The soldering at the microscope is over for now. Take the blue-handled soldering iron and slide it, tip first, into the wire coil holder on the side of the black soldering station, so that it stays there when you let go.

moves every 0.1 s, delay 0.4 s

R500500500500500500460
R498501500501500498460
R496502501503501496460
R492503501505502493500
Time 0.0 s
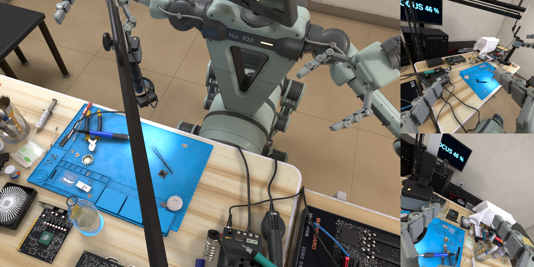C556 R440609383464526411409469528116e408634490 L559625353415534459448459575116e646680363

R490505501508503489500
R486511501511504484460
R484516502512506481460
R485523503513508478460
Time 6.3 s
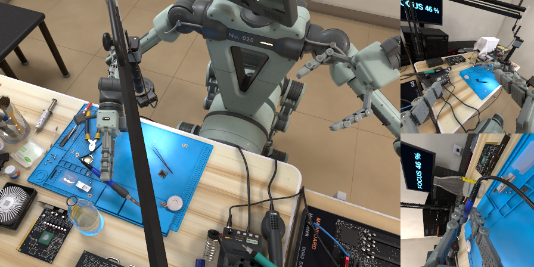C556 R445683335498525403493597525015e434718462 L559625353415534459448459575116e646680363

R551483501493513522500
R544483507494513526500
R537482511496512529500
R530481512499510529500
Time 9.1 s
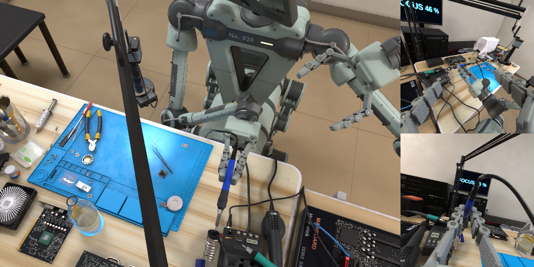C556 R516658325473481406404501528015e477725415 L559625353415534459448459575116e646680363

R497510490
R497509492
R498506494
R499505495
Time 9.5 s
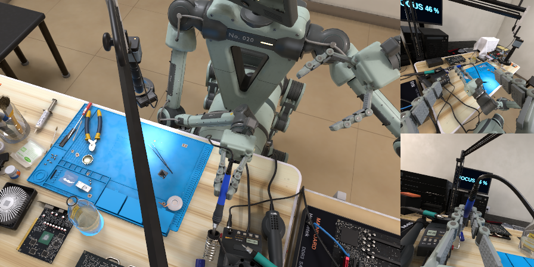C556 R515664319473481406404501528015e474725416 L559625353415534459448459575116e646680363

R499504496
R499502497
hold
hold
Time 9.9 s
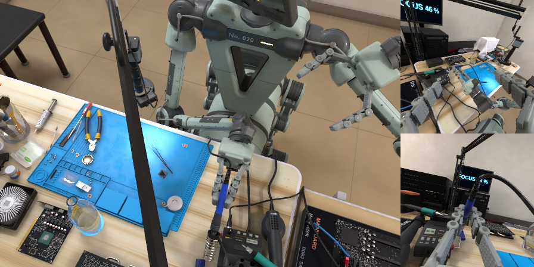C556 R514667316473482406404501528015e473725416 L559625353415534459448459575116e646680363

hold
R500501500500500500523
hold
hold
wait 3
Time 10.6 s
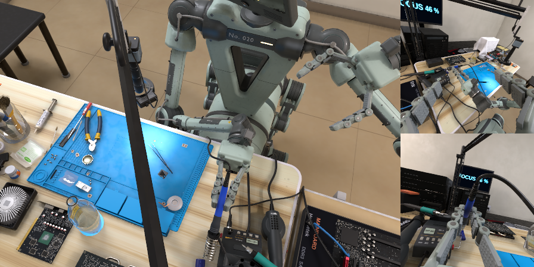C556 R514667316473481406404501528015e473725416 L559625353415534459448459575116e646680363

hold
hold
hold
R501503502501499500500
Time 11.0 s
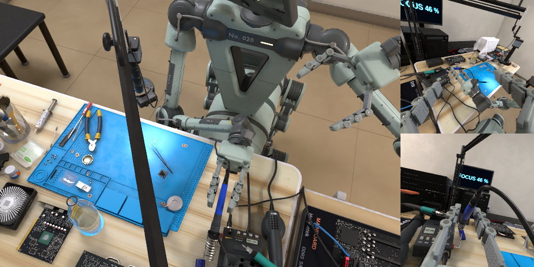C556 R514667316473482406404501528038e473725416 L559625353415534459448459575116e646680363

R503506506502497499500
R506511510504495498500
R509514511506494498500
R515515510508492498500
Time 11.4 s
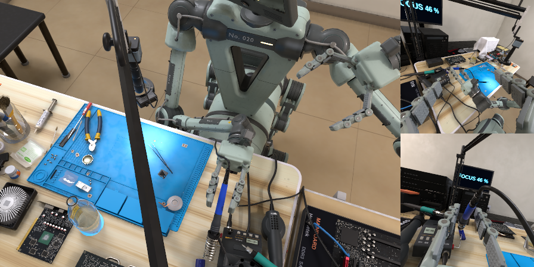C556 R514667316473482406404501528038e473725417 L559625353415534459448459575116e646680363

R523513508510489497500
R532508505511488497500
R537501504510489497500
R535492510508490498500
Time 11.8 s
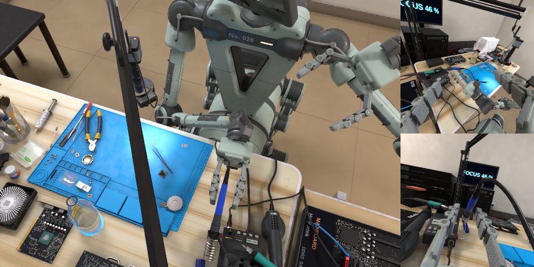C556 R517673320480490403402501520038e471727421 L559625353415534459448459575116e646680363

R530485519505491499500
R524481523502492499500
R518481523501493499500
R512486518501495500500
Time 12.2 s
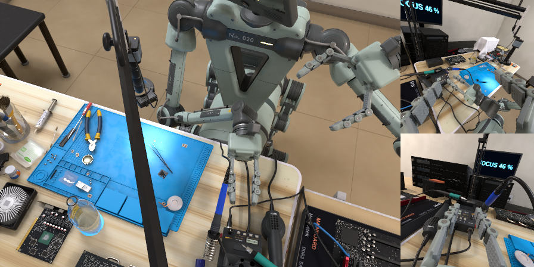C556 R531675323497505400400504503038e477726417 L559625352415534459448459575116e646680363

R507491512500497500500
R503495506
hold
hold
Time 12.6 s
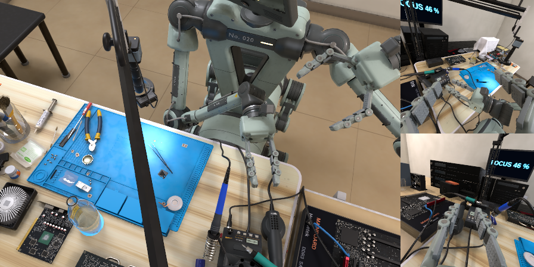C556 R541667333509509401400505492038e482724413 L559625353415534459448459575116e646680363

hold
hold
hold
hold
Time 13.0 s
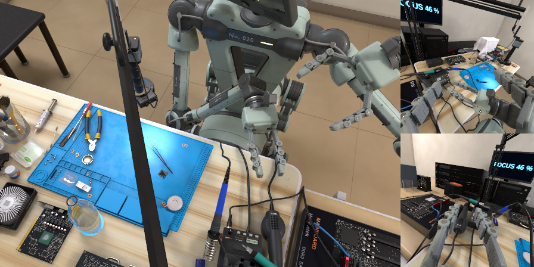C556 R542665336510509401401505490038e482724413 L559625353415534459448459575116e646680363

hold
hold
hold
hold
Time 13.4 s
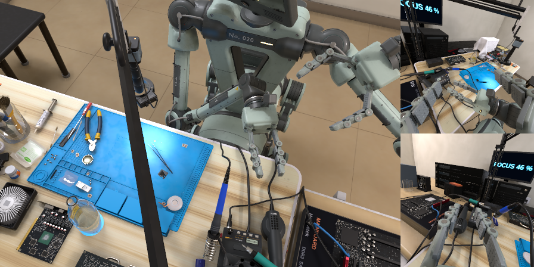C556 R542665336510509401401505490038e482724413 L559625353415534459448459575116e646680363

hold
hold
hold
hold
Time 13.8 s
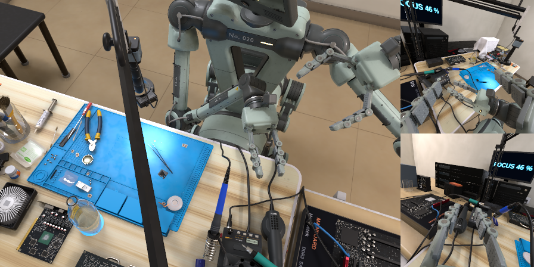C556 R542665336510509401401505490038e482724413 L559625353415534459448459575116e646680363

done
